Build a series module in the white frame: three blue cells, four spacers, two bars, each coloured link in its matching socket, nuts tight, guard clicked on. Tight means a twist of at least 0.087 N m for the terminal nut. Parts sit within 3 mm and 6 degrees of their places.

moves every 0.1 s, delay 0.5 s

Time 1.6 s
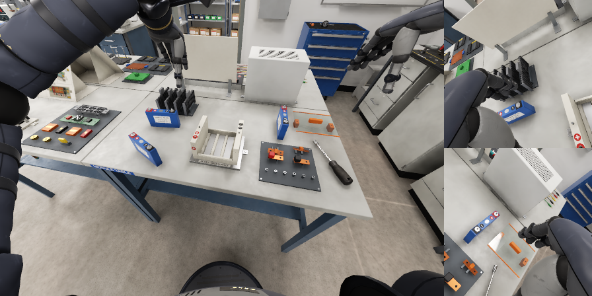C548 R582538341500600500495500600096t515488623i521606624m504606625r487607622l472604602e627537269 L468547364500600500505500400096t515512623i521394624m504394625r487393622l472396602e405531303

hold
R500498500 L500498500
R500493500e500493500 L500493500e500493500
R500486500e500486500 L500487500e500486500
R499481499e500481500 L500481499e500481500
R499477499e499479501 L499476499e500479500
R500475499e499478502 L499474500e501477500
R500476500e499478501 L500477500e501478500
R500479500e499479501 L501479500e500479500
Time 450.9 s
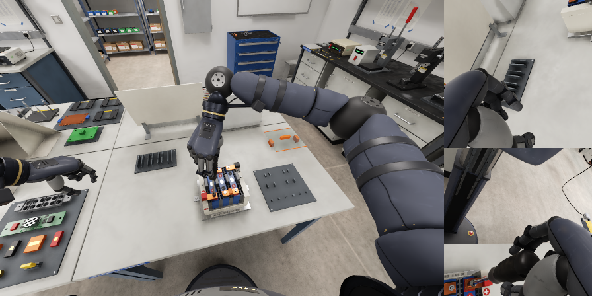C548 R490591316500600500463500407035t515522624i524571625m506572625r490540566l478539559e570552318 L392607309500600500447500415019t515477625i516430625m506457574r490460566l479461559e360559213

Rt501509498i499496499m500497499r500500499l500500499
Rt502516495i499493498m500494497r500500497l501500497
Rt502520494i499491497m500491496
R500500500500502500500t501518494r500500497l501501497
R500500500500520500500t501519495i498489497m499490497r500500497l501501498
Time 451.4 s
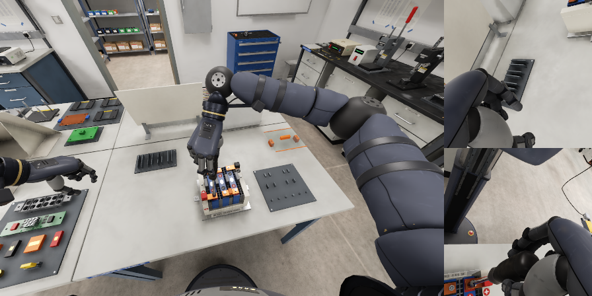C548 R490591316500600500463500407025t515525625i524565626m506566626r490540566l478539559e569552318 L392607309500600500447500415019t515477625i516430625m506457574r490460566l479461559e360559213

R500500499500542500500l500500498
R502500499500553500500r500500497l500500498e544493486
R503500500500556500500
R501500500500551501500t503520494i499491497r500501497l500501498e533476484
R499500499500545501500
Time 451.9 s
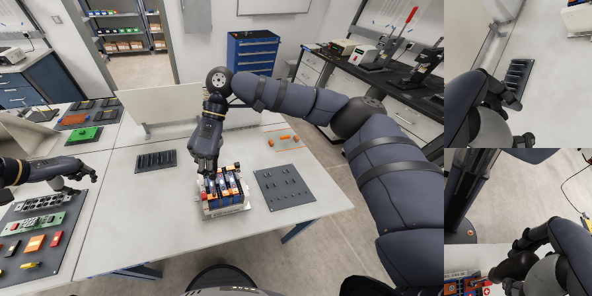C548 R489591316500600500458500409023t515527624i524565625m507566625r490540562l479540556e570552318 L392607309500600500447500415019t515477625i516430625m506457574r490460566l479461559e360559213

R499500500500541500500e514471489
R499500500500539500500t504520494r499501499l500501499
R501500499500538500500e499485497
R501500499500538500500e495499503
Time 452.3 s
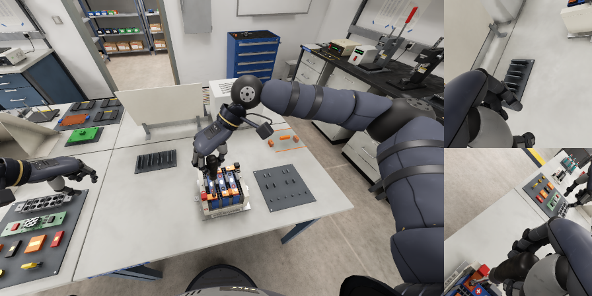C548 R489592316501600500406501465023t514526624i524564625m506565625r490540559l479540553e586549313 L392607309500600500447500415019t515477625i516430625m506457574r490460566l479461559e359559213

R501500500500541500500r500501499l500500499
R500500501500544500500
R499500500500548500500
R498500499500553499500e450484515
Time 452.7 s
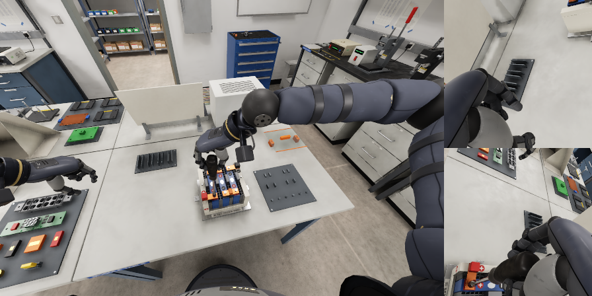C548 R490592316501600500403501526023t514527624i524564625m506565625r490541557l478541552e593537308 L392607309500600500447500415019t515477625i516430625m506457574r490460566l479461559e360559213

R499500500500556499500
R500500500500557499500e440488510
R500500499500556498500e440474501
R500501499500556498500e442463491
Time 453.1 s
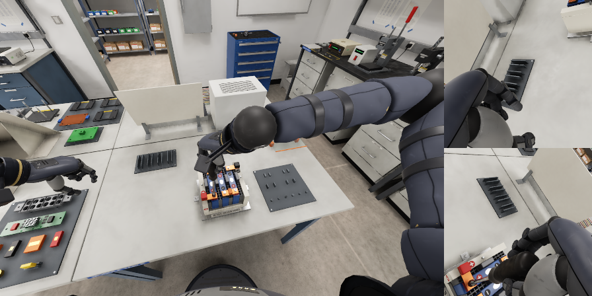C548 R490591316500600499438501578023t515527624i524564625m506565625r490542556l478541551e587535310 L392607309500600500447500415019t515477625i516430625m506457574r490460566l479461559e360559213

R500500499500557498500e448461484
R500500499499557499500e459481489
R500500500499550500500e477513503
R501500501499537500500
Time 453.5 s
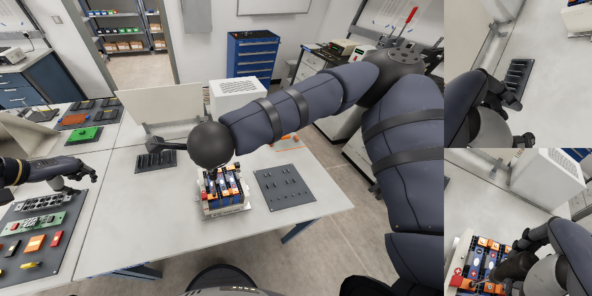C548 R490592316499600499516501599023t515527624i524564625m506565625r490542556l478541551e565529316 L392607309500600500447500415019t515477625i516430625m506457574r490460566l479461559e360559213

R502501500499527499500e482478486
R501501499500524499500e471447466
R499500498501523500500e469452463
R498499499500515500500e481475477
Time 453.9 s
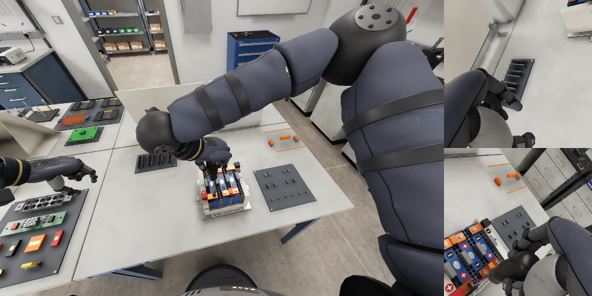C548 R490592316500600500585500553023t515527624i524564625m506565626r490542556l478541551e544516312 L392607309500600500447500415019t515477625i516430625m506457574r490460566l479461559e360559213

hold
hold
R503500502500500501500
hold
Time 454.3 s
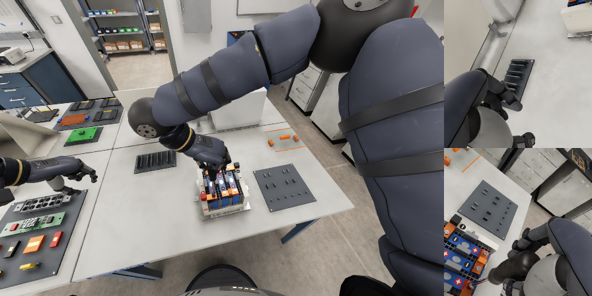C548 R490591316500600500599500513023t514527624i524564625m506565626r490542556l478541551e534509306 L392607309500600500447500415019t515477625i516430625m506457574r490460566l479461559e359559213

hold
hold
hold
R501500501
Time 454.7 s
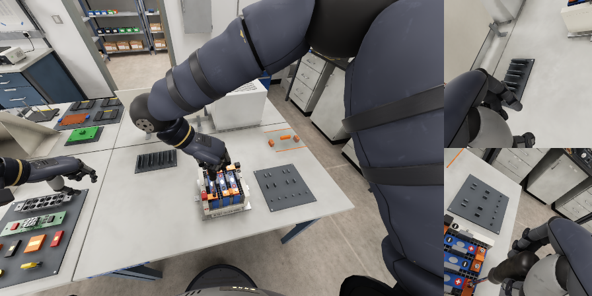C548 R490591316500600499600500504023t515527624i524564625m506565626r490542556l478541551e530503300 L392607309500600500447500415019t515477625i516430625m506457574r490460566l479461559e360559212

R502500501
R502500500
hold
hold
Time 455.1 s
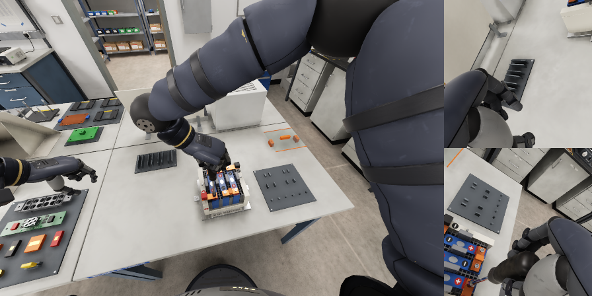C548 R490591316500600500600500504023t515527624i524564625m506565626r490542556l478541551e530503301 L392607309500600500447500415019t515477625i516430625m506457574r490460566l479461559e360559213

hold
R500500500500499500500t501511498i499495499m500494498
R501500500500498500500t500501500i500499500m500499500e502503503
R501500500500497500500t500499500i500501500m500501500e504505505
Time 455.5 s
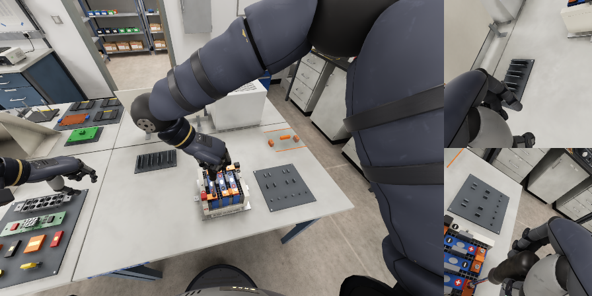C548 R490591316500600500600500504023t515527624i524564625m506565626r490542556l478541551e530503300 L392607309500600500447500415019t515477625i516430625m506457574r490460566l479461559e360559213

R500500500500493500500t500498500i500503500m500503500e506506506
R500501499499475500500t500497500i500504500m500504500e517516516
R501501499500455500500t500494500i500507500m500508500r500499502l500499501e532530527
R501500501501447501500t500493500i500508500m500509500r500499504l500499503
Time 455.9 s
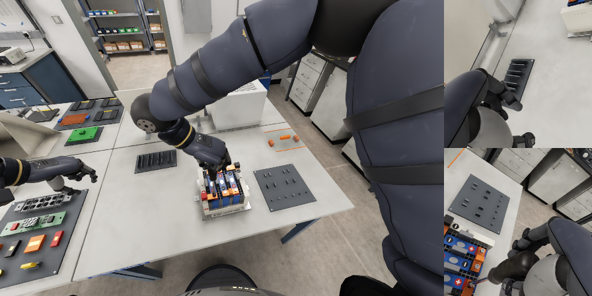C548 R490591316500600500600500505024t515526624i524565625m506565626r490542556l478541551e530503300 L392607309500600500447500415019t515477625i516430625m506457574r490460566l479461559e360559213

R501500501501445501500
R501499499500444500500t500498500r500499506l501499505e537500503
R500499499500445500500
R500500500500445501500i500501500r500499505l500500503
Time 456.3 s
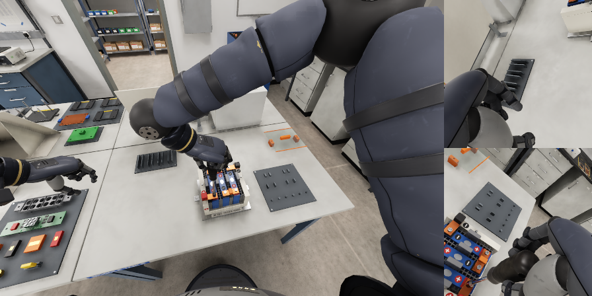C548 R490592316500600499594500533031t515523625i524569626m506569626r490542556l478541551e535507305 L392607309500600500447500415019t515477625i516430625m506457574r490460566l479461559e360559213

R500500500500445501500m500499500r500500502l500500502e555507497
R501500500500445501500r500500502
R501500500500446500500l501500501e557515492
R501500500500451501500l501500501
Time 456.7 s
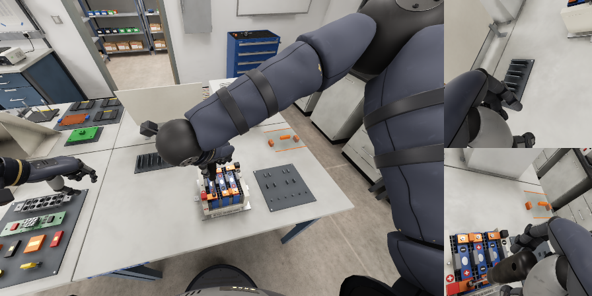C548 R490591316500600499538501592044t515517625i524576626m506577626r490540562l478540556e550511310 L392607309500600500447500415019t515477625i516430625m506457574r490460566l479461559e360559213

R500500500500457501500e535513491
R500501501500461501500
R500500502499464501500
R500500502499466501500
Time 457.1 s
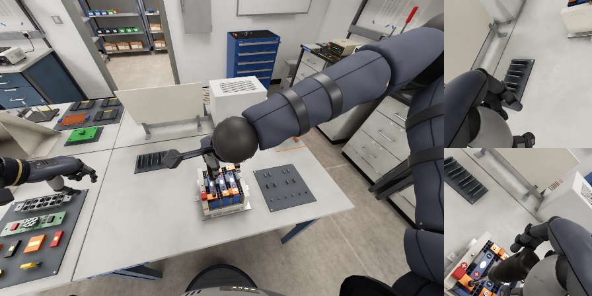C548 R490591316501600499457501590044t515517625i524576626m506576626r490540566l478540558e573515309 L392607309500600500447500415019t515477625i516430625m506457574r490460566l479461559e360559213

R499500501500466501500e508531507
R499500501500464500500e505551513
R501500501500461500500e497563515
R501500501500457500500e485552515
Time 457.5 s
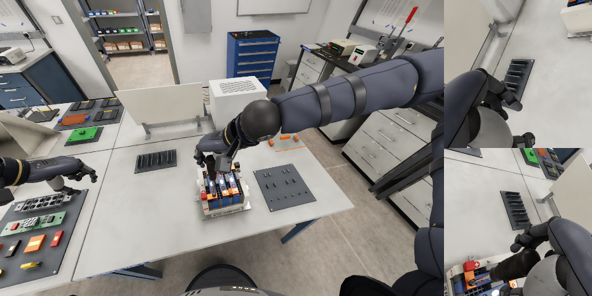C548 R490592316501600500411500545044t515517625i524576626m506576626r490540566l479540559e589521305 L392607309500600500447500415019t515477625i516430625m506457574r490460566l479461559e360559213

R500501501500451500500
R499501500500446500500
R498500499500444500500
R499500499500451500500e456503513
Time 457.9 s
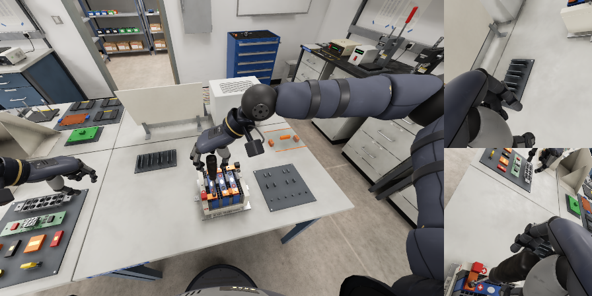C548 R490591316500600500400500493044t515517625i524576626m506576626r490540566l479540559e592534308 L392607309500600500447500415019t515477625i516430625m506457574r490460566l479461559e360559213

R499500500500472499500
R501500500501491499500
R502500500
hold
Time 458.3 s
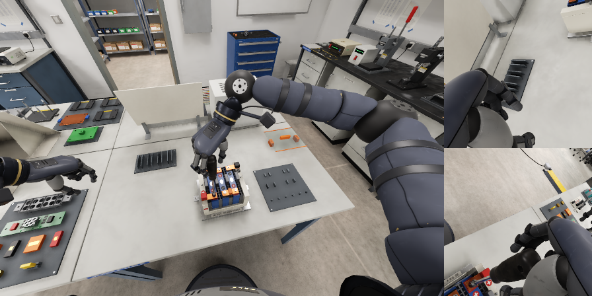C548 R490591316499600500432499427044t515517625i524576626m506576626r490540566l479540559e581551314 L392606309500600500447500415019t515477625i516430625m506457574r490460566l479461559e360559213

hold
Rt500502500i500498500m500497500
Rt500506500i500494500m500494500
hold
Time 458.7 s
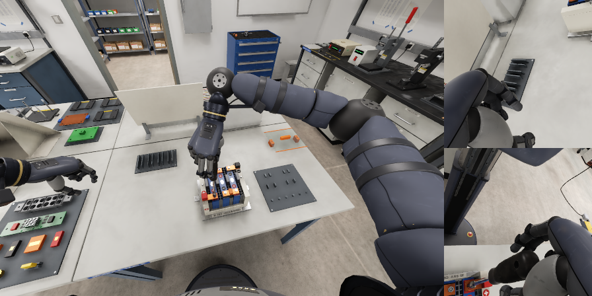C548 R490592316500600499462499407044t515517625i524576626m506576626r490540566l479540559e570553318 L392607309500600500447500415019t515477625i516430625m506457574r490460566l479461559e360559213

Rt500505500i500494500m500494500
Rt500505500i500494500m500494500
Rt500505500i500494500m500494500
Rt500500499i500494500m500499499
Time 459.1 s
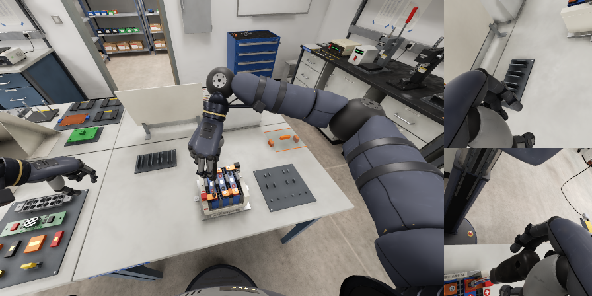C548 R490592316500600500462500407042t515518625i524575626m506574626r490540566l479540559e570553318 L392607309500600500447500415019t515477625i516430625m506457574r490460566l479461559e360559213

Rt500503499i499498500m500497499
Rt501511498i499497499m500494498r500500499
Rt502518496i499495498m500492497r500500497l500500497
R501500500500501500500i499494498
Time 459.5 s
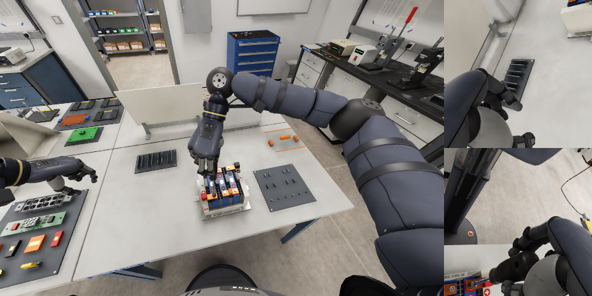C548 R490592316500600500462500407029t515524625i524567626m506568626r490540566l479540559e570553318 L392607309500600500447500415019t515477625i516430625m506457574r490460566l479461559e360559213

R500500500500517500500m500492497r500500497
R500500500500540500500i499493498r500500497l501501498e535496491
R501500500500553500500t501516496m500491497r500500497l501501498
R502500499501556500500t501518496i499492498m500490497r500500497l500501498
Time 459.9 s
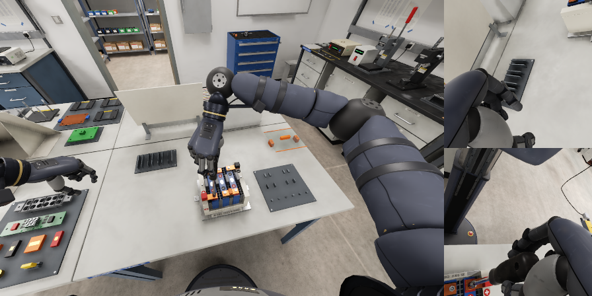C548 R490592316500600500462500407027t515524625i524565626m506567626r490540566l479540559e570553318 L392607309500600500447500415019t515477625i516430625m506457574r490460566l479461559e360559213

R501500499501552501500t502520494i498491497m500489496r500500497l500500498e536476483
R500500499500545501500l500500498
R499500500500541501500r500501498l500501498
R499500500500539500500r500501498e508473492
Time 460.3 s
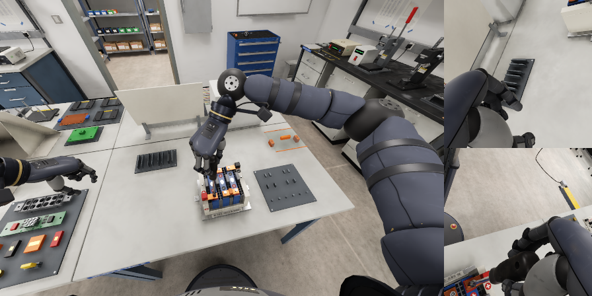C548 R490591316501600500429500429026t515525624i524565625m506567626r490540562l479540555e577552316 L392607309500600500447500415019t515477625i516430625m506457574r490460566l479461559e360559213

R500500500500538500500e499481497
R500500499500538500500e494497503
R500500499500541500500t503520495r499501499l500500499
R500500500500544500500
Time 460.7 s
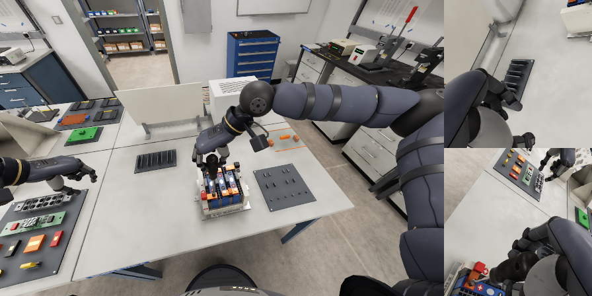C548 R490591316501600500400501496026t514525624i524565625m506567626r490540559l479541553e591543310 L392606309500600500447500415019t515477625i516430625m506457574r490460566l479461559e360559213

R499500501500547500500
R498500500500552500500r500502499
R498500500500556499500e440486515
R499500500500557499500e437484510
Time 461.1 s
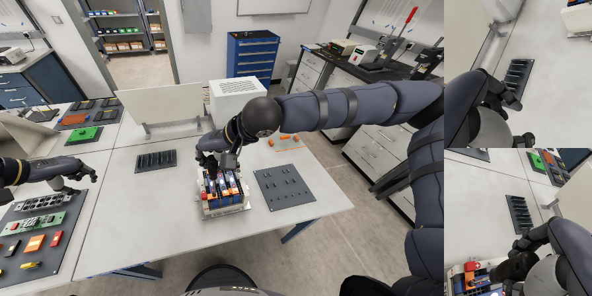C548 R490591316501600500414500551026t514525624i524565625m506567626r490541557l478542552e592537308 L392607309500600500447500415019t515477625i516430625m506457574r490460566l479461559e360559213

R500500500500557498500e439472500
R500500500500556498500e442461490
R500500499500556499500e447461484
R500500499500557499500e458480489
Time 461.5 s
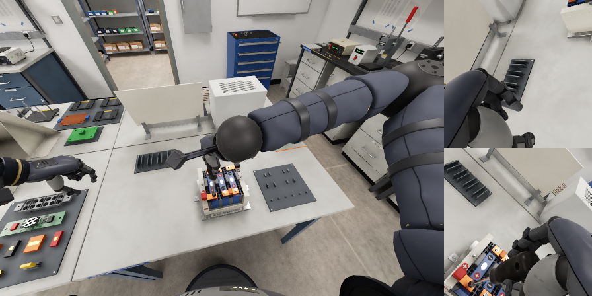C548 R489591316499600499472500596026t514525624i524565625m506567626r490542556l478542551e578533314 L392606309500600500447500415019t515477625i516430625m506457574r490460566l479461559e360559213

R500500500500551499500e473505499
R501500501500538499500
R501500500499528500500e483483489
R501500499499524500500e474455470
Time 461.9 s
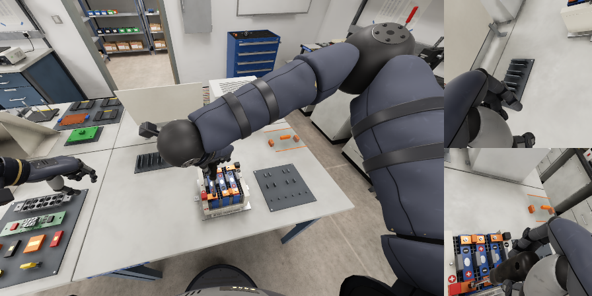C548 R489591316500600500554500584026t514525624i524565625m506567626r490543556l478542551e553521314 L392607309500600500447500415019t515477625i516430625m506457574r490460566l479461559e360559213

R500500498500523500500e470454464
R499499499501516500500t504520495e480474476
hold
R501500502500501500500
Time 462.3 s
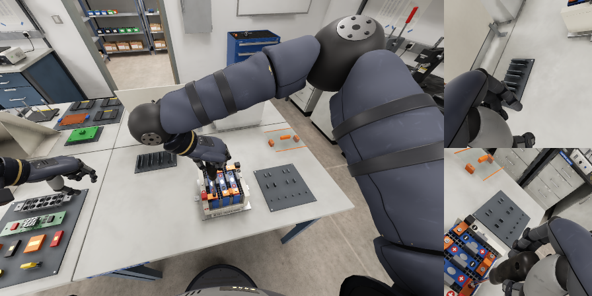C548 R489592316501600500595499532026t514525624i524565625m506567626r490543556l478542551e540519312 L392607309500600500447500415019t515477625i516430625m506457574r490460566l479461559e360559213

hold
Rt503518495i499492498m499491497
R500500499500499500500t501507499i500497499m500496499
R499500499500498500500t500499500i500501500m500501500
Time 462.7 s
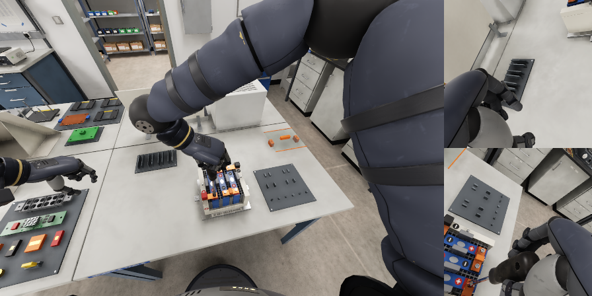C547 R489592317501600501600499504026t515525624i524565625m506567626r490543556l478542551e530503301 L392607309500600500447500415019t515477625i516430625m506457574r490460566l479461559e361559214

R500500500499497500500t500498500i500502500m501502500e504504504
R501500500499496500500t500497500i499503500m500503500e506506506
R502501500500479500500t500496500i500504500m500504500e516514515
R501501500500458500500t500493500i500508500m500508500r500498504l500499503e530527526
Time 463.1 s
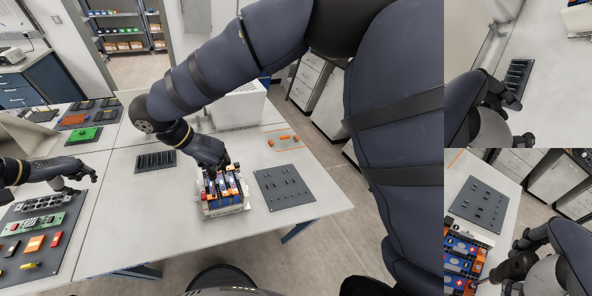C548 R489592316500600501600500504026t515525624i524565625m506567626r490543556l478542551e529503300 L392607309500600500447500415019t515477625i516430625m506457574r490460566l479461559e360559213

R500500500500447500500t500495500i500507500e536532527
R501499500500445500500t500498500r500498507l501498506
R500500500500445501500m500501500
R499500500500445501500m500500499r500500504l500500503e543505504
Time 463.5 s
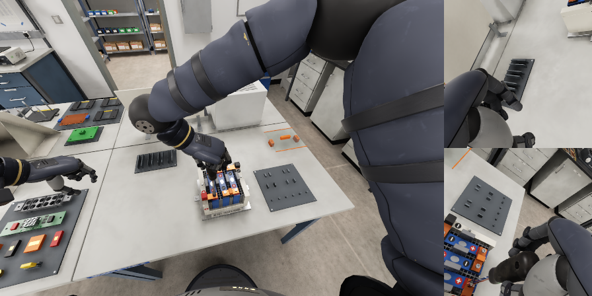C548 R489591316501600500599500513032t515522625i524568625m506570626r490543556l478542551e531504301 L392607309500600500447500415019t515477625i516430625m506457574r490460566l479461559e360559213

R500499499501445500500r500500502l500500502
R501500500500445500500r500500502l500500502
R501500500499444500500e559511494
R501500500500445501500r500500501
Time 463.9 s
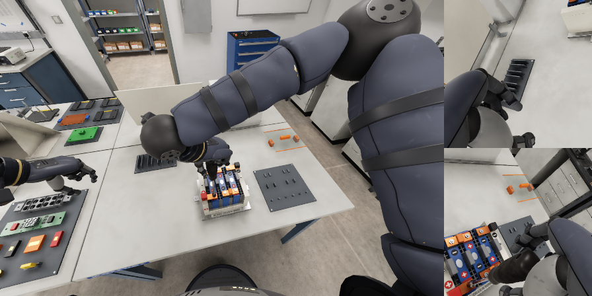C548 R489592316501600499560500580044t515517625i524576625m506577626r490541562l478540556e544514310 L392607309500600500447500415019t515477625i516430625m506457574r490460566l479461559e360559213

R501500500500450501500e550516490
R501500500499455501500
R500500501499459501500e527509491
R499500502499462501500
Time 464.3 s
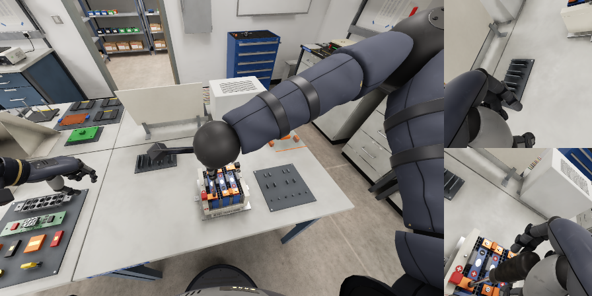C548 R489591316501600500480501598044t515517625i524576625m506577625r490540565l478539559e565517311 L392607309500600500447500415019t515477625i516430625m506457574r490460566l479461559e360559213

R499500502499465501500
R500500501499466501500e506527505
R500500501500463500500e503546511
R500500501500460500500e494561515
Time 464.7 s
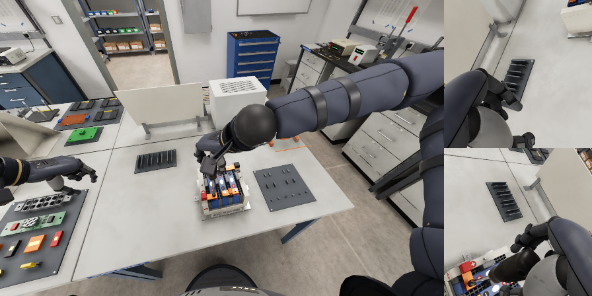C548 R489591316501600500419501559044t515517625i524576625m506577625r490540566l478540559e586523307 L392607309500600500447500415019t515477625i516430625m506457574r490460566l479461559e360559213

R501501501500457500500e483556515
R501501501500451500500
R499501500500446500500
R498500499500444500500
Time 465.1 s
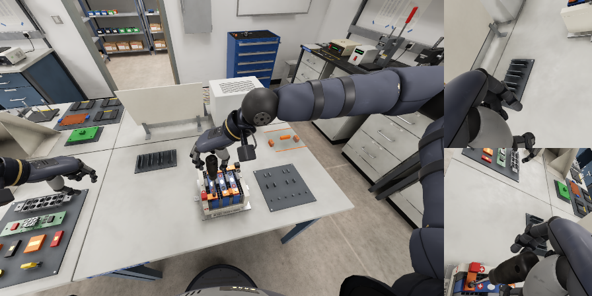C548 R489591316501600500400501508044t515517625i524576625m506577625r490540566l478540559e592530307 L392607309500600500447500415019t515477625i516430625m506457574r490460566l479461559e360559213

R498500499500451499500
R499500500500472499500
hold
R502500500
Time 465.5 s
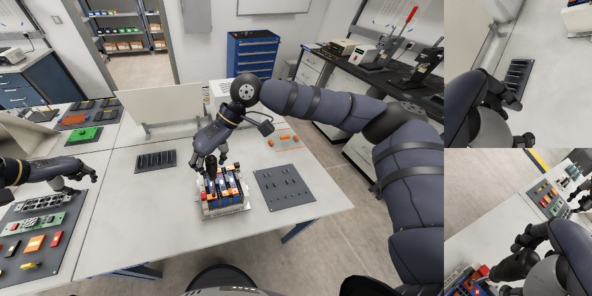C548 R490592316500600500418500442044t515517625i524576625m506577625r490540566l478540559e585552313 L392607309500600500447500415019t515477625i516430625m506457574r490460566l479461559e360559213

hold
hold
Rt500502500i500499500m500499500
Rt500506500i500495500m500496500
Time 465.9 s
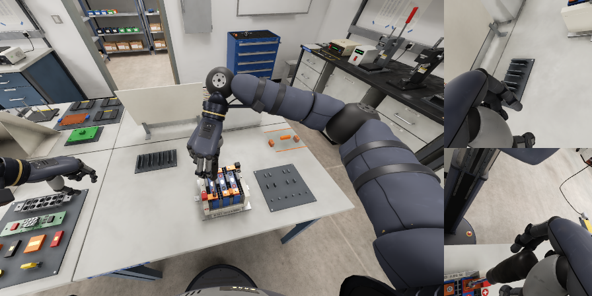C548 R489592316500600499462499407044t515517625i524576625m506577625r490540566l478540559e570555318 L392607309500600500447500415019t515477625i516430625m506457574r490460566l479461559e361559213

hold
Rt500505499i500495500m500496500
Rt500505499i500495500m500496500
Rt500504500i500495500m500496500
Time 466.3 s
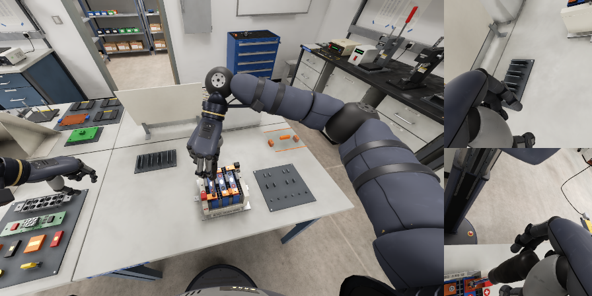C548 R489592316500600500462500408044t515517625i524576625m506577625r490540566l478540559e568555318 L392607309500600500447500415019t515477625i516430625m506457574r490460566l479461559e360559213

Rt500498500i500499500m500496500
Ri500501500m500496500
Rm500496501
Rm500496500
